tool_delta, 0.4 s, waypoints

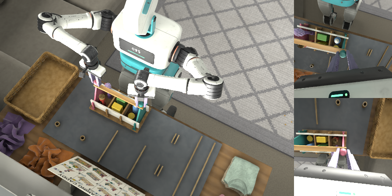R -230 1367 775, 0 100 0, -83 0 55, 28. L 9 1366 649, -1 100 0, 100 1 -10, 28. Base. Camera 1583, 3 89 45, 100 -3 0

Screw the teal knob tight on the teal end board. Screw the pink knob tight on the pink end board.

R500500503500499601472 L500501503500500601472 B500500500
